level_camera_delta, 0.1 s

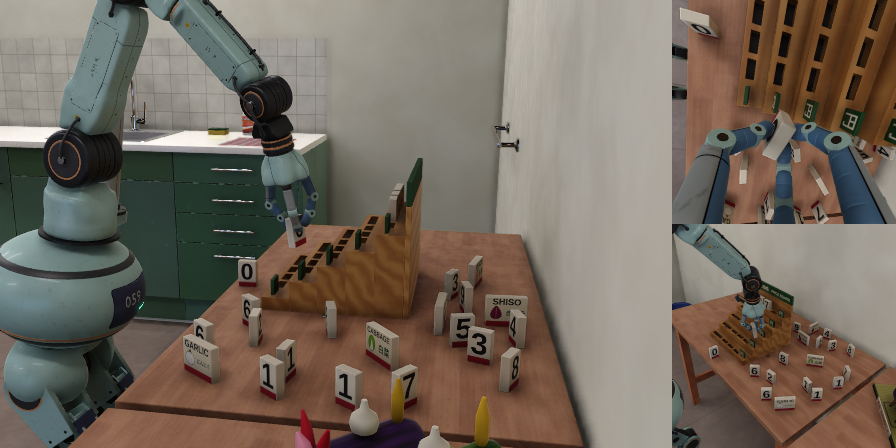R -74 327 1347, 21 97 15, 87 -12 -47, 18, tips 0 -22 147, 12 8 146, -13 7 146. Base. Camera 1333, 0 24 97, 100 0 0

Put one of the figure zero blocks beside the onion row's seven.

R549475515502490498485t500506498i495496497m503497498 B500500500
